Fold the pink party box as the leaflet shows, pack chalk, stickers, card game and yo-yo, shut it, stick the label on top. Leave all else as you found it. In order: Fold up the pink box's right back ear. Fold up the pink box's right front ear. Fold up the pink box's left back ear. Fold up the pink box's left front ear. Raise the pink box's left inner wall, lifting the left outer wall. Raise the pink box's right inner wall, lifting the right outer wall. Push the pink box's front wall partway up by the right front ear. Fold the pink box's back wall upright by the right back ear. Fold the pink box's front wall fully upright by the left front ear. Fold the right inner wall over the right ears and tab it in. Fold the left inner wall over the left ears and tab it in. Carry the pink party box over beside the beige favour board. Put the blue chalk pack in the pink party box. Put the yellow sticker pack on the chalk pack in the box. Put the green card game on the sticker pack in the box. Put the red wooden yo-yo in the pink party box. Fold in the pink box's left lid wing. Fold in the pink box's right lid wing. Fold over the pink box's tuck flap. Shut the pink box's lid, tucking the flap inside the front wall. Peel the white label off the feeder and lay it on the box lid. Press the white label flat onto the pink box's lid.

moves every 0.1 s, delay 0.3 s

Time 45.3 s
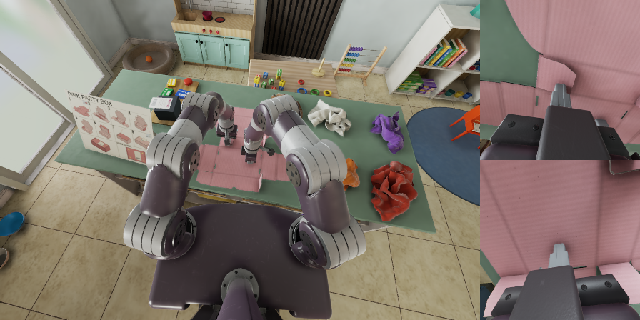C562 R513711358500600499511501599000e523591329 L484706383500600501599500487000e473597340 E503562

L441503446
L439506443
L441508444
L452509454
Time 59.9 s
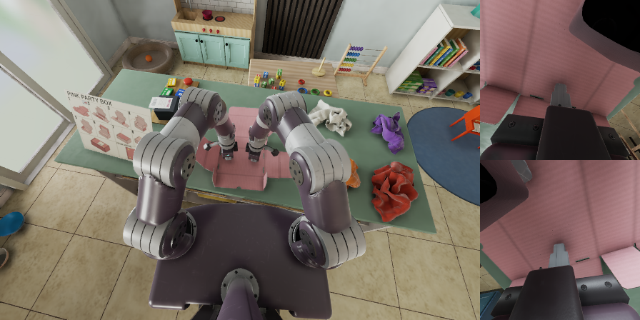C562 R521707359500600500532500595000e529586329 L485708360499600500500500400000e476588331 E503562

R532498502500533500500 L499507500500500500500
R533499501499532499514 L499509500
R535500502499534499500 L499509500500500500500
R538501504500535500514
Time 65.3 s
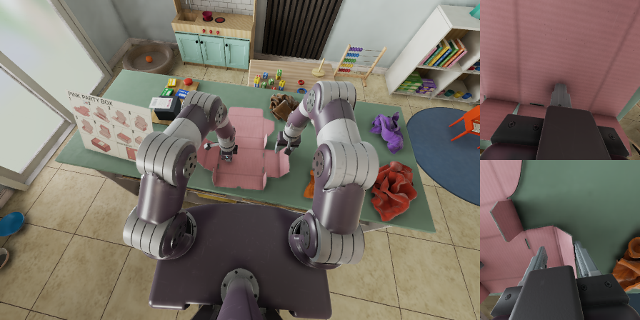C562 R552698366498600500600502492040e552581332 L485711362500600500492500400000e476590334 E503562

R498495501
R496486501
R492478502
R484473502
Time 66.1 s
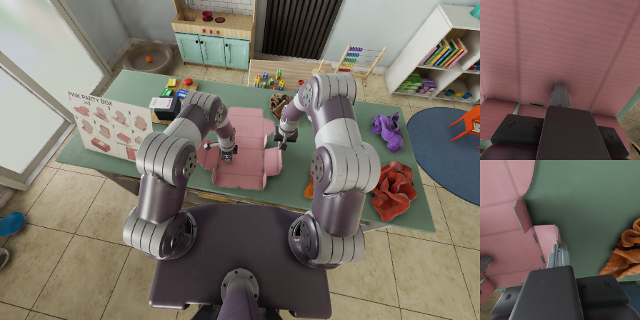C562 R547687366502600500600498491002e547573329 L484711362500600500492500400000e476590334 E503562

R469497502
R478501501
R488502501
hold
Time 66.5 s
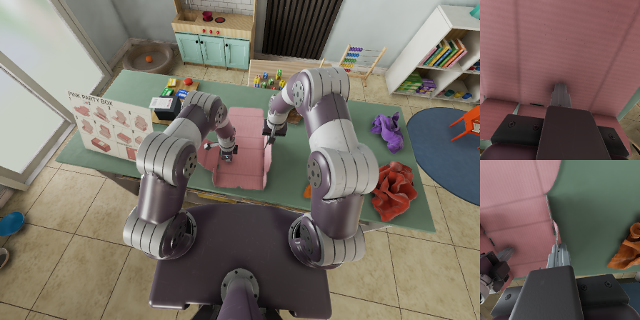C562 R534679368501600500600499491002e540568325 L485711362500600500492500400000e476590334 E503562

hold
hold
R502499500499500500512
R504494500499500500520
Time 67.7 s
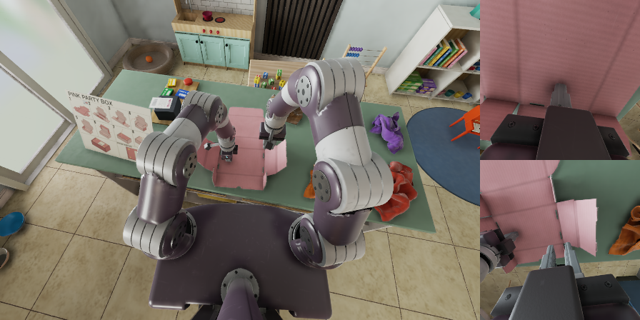C562 R530671353500600502600500491015e538557316 L485711362500600500492500400000e476590334 E503562

R497547448
R498549466
R499550483
R500546497
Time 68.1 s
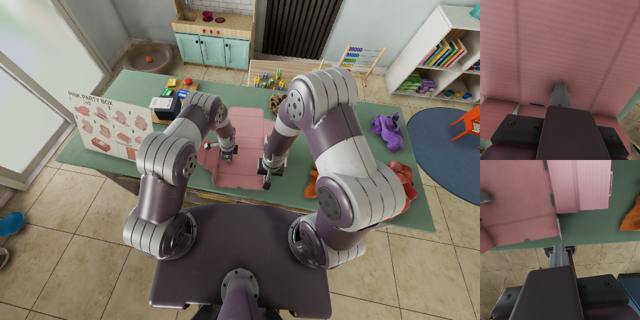C562 R528685322500600501600500491000e533557310 L485711362500600501492501400000e476590334 E503562

R501532505
R501516509
R501498510
R501486509
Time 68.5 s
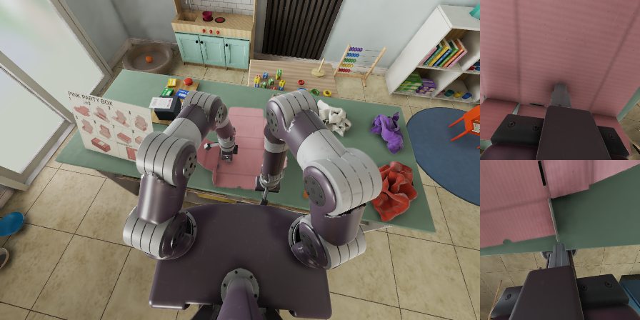C562 R528705316500600500600500491000e526576318 L485711362500600500492500400000e476590334 E503562

R501480512
R500477518
R500477526
R500480531
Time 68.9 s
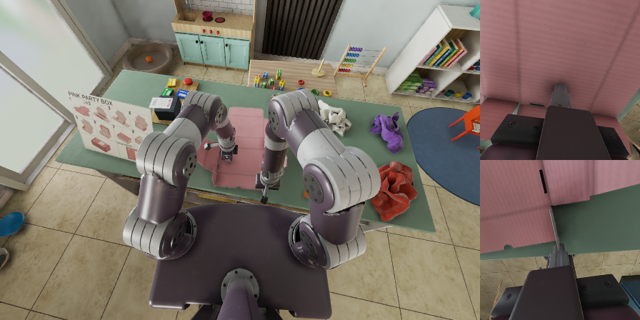C562 R528703319500600500600500491000e528577319 L485711362500600501492501400000e476590334 E503562

R500485535 L499513497
R500491537
R500500535
R500506532
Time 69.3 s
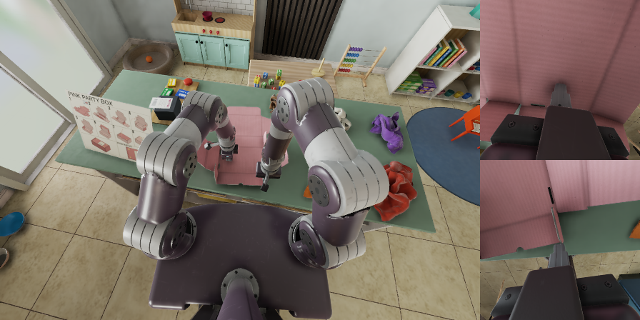C562 R528693328500600499600500491000e530568317 L485711362500600501492501400000e476590334 E503562

R500511526
R500514519
R500516510499500500500
R500513505
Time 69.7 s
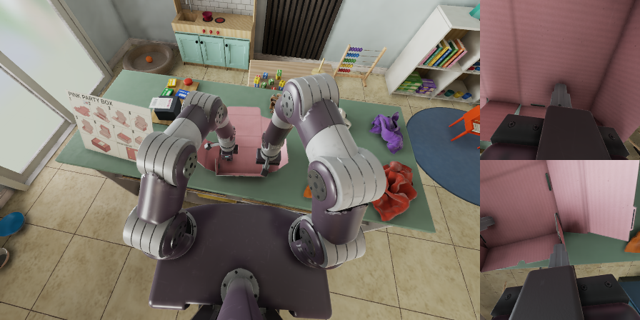C562 R528691342500600501600500491000e533568320 L485711363500600502492502400000e476591334 E503562

R500502506
R500489514
R502484538
R506487559
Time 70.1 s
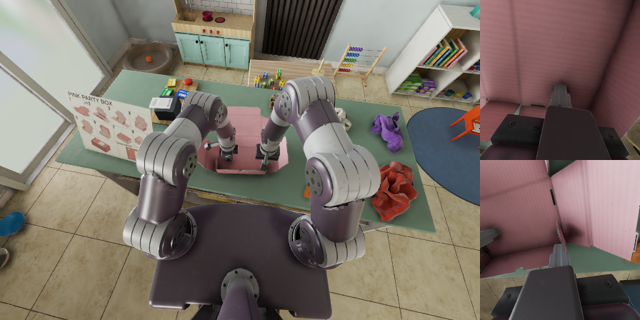C562 R528693347501600502600500492000e533571322 L485711362500600501492501400000e476590334 E503562

R509492574
R510495581
R508505578
R506517569
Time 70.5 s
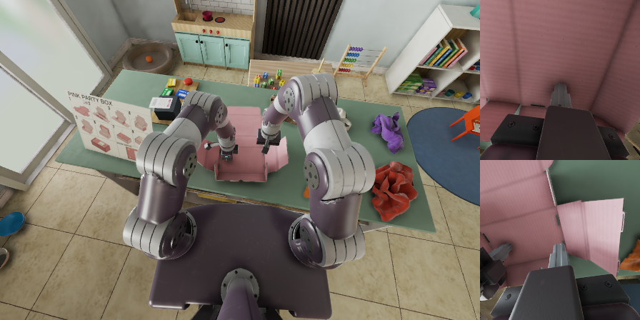C562 R530688366500600500600500491000e536572325 L485711362500600501492501400000e476590333 E503562

R502537545
R500552522e500561513
R499540507
R499520499
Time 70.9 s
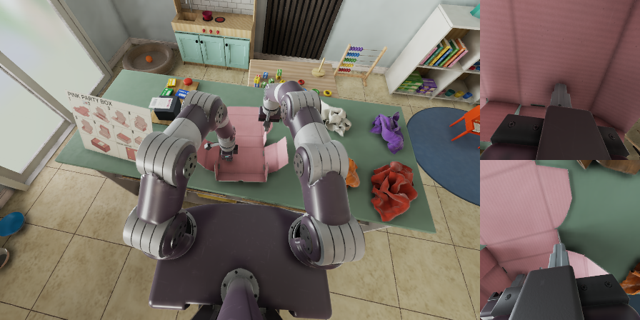C562 R534692396500600499600500491000e539594338 L485711362500600501492501400000e476590333 E503562

hold
hold
R495505500500496501500
R492507501499493501500
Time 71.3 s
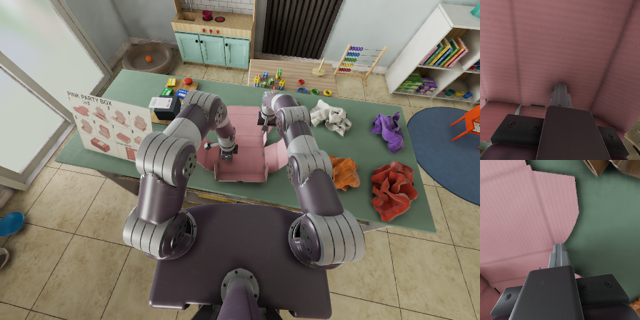C562 R534705400500600500600500491000e539611341 L485710362500600501492501400000e476590333 E503562

R494499499
R498488495
R499480489
R499477483
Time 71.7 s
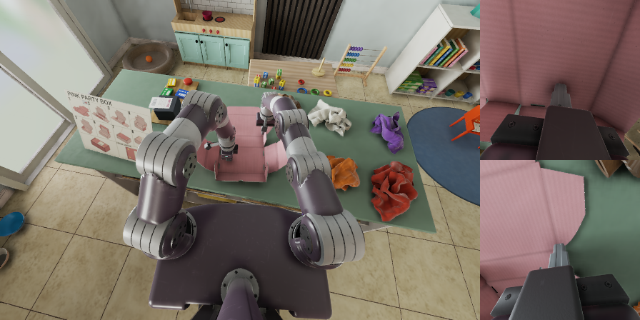C562 R532706400500600499600500497000e538614341 L485710362500600501492501400000e476590333 E503562

R498477476
R498479471
R498485467
R498492467500500500500
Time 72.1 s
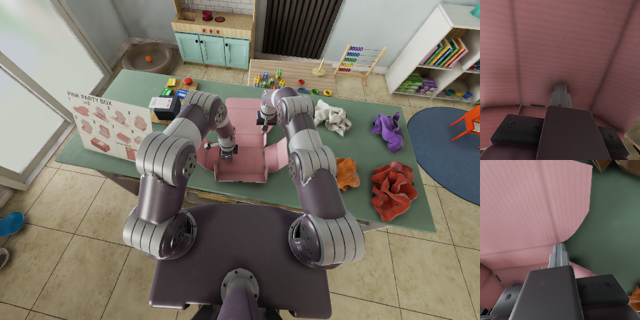C562 R532698395499600501600501497000e538600340 L485710361500600501492501400000e476590333 E503562

R498500470505500500500
R498505474510500501500
R498508477513500502500
R499510481512500502500
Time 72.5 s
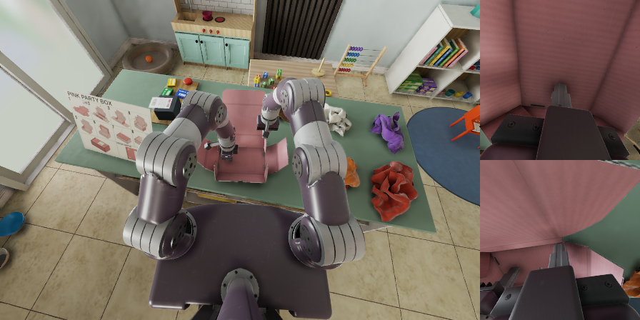C562 R531692383499600503600501498000e537583336 L485710362500600501491501400000e476590333 E503562

R500510485507500501500
R500509488
R500508489497501500500
R500508488494501500500
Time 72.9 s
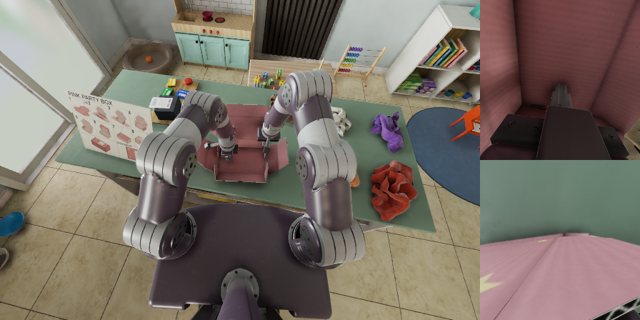C562 R530693374497598522600504499000e536575333 L485710362500600501491501400000e476590334 E503562

R500508488
hold
hold
hold
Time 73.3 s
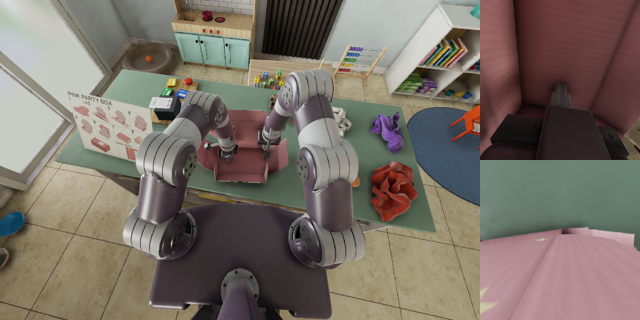C562 R530694370496598521600504498000e536574331 L485710362500600501491501400000e476590333 E503562

R499508497 L502502499499497501500
R499509497 L505490500499496500500
R499509498 L505475493500497500500
R499509498499500500500 L501466482500499500522
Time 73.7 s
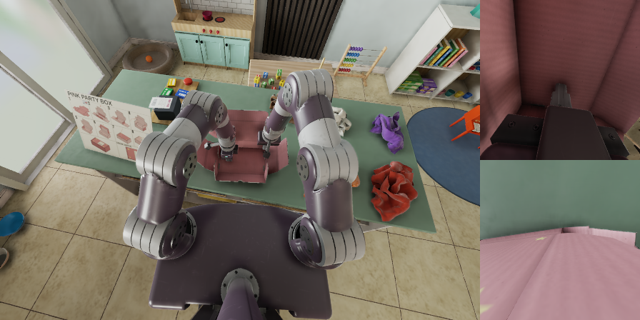C562 R530694370496598520600504498000e536574331 L485710362500600501491501400000e476590333 E503562

L496470468
L491479458500500500540
L485489461500500500540
L480496471499500500540
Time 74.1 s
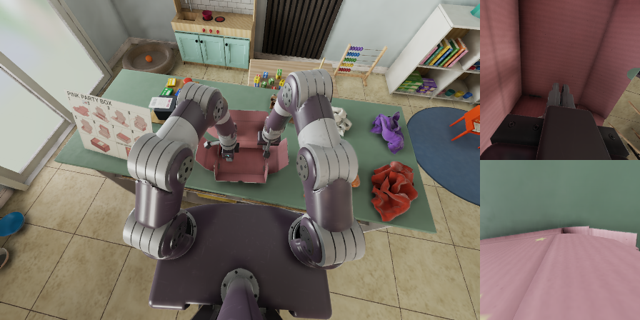C562 R530694370497598519600504498000e536574331 L486700356500600500494500400021e477581329 E503562

L474500485499499500532
L471502498
L480501509
L492499516499500501500
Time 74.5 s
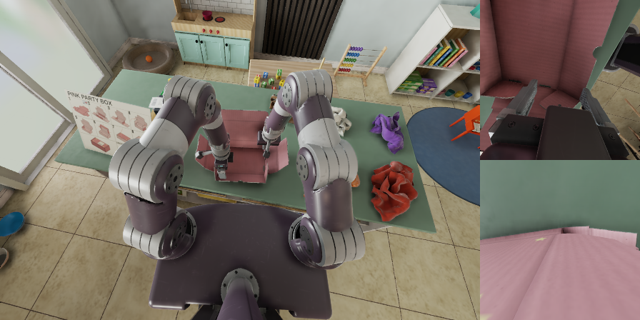C562 R530694370497598519600504498000e536574331 L479696342500600501494501400094e474572323 E503562

L499494518
L501490517
L502491520
L502493522
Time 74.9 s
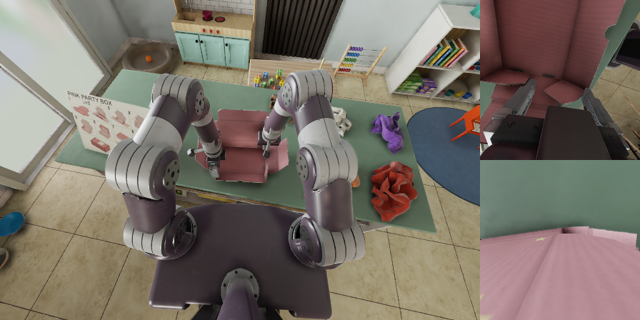C562 R531694370497598519600503498000e536574331 L472696346500600500495500400094e468572325 E503562

L501496524
L501499524
L501502520
L502505515501500500496
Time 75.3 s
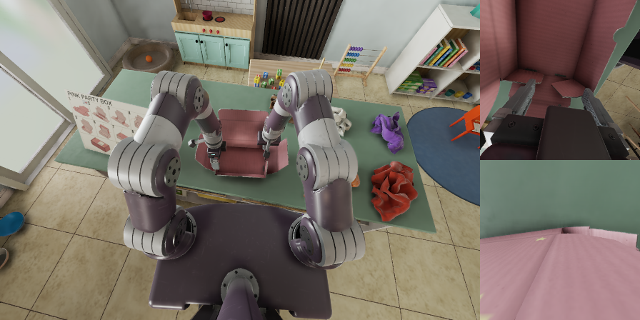C562 R530694370497598519600504497000e536574331 L473692355500600499495499400094e467571326 E503562

L502507508
L502508502501500500491
L502510499
R499507496 L501510498501500500484
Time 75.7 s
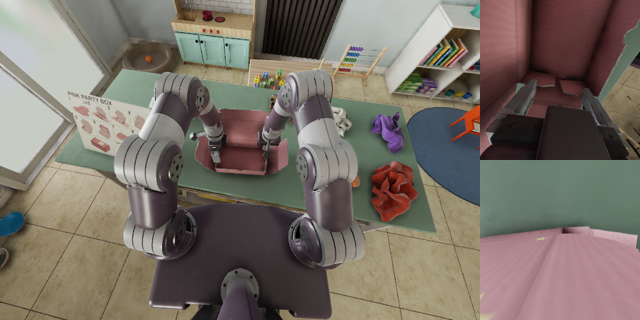C562 R530694370497598519600504497000e536574331 L473693362500600499495499400090e467574329 E503562

R499497489502500501500 L500510496
R498485479503501501500
R498478482506502502515 L500507497501499499494
R499481492508501502500
